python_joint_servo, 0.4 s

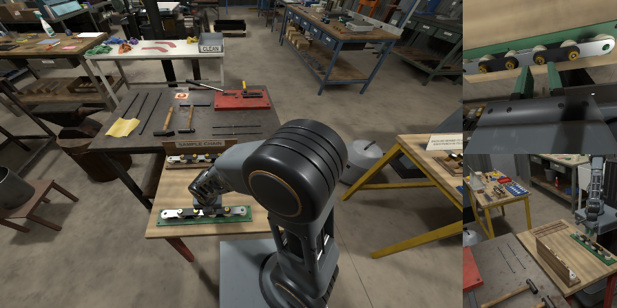R joints -46 15 134 -9 28 54, 301 232 101, 10 0 -99, 1 -100 0, 27. Torso joints 518. Base. Camera 19 163 724, 66 -3 -75, -5 -100 0
arm.servo_j([-0.809, 0.255, 2.338, -0.162, 0.482, 0.944])
arm.gripper.move(0.027)
torso.move(0.518)
base.move(0.000, 0.000, 0.000)

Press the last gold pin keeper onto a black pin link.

arm.servo_j([-0.810, 0.040, 2.271, -0.116, 0.767, 0.883])
arm.gripper.move(0.074)
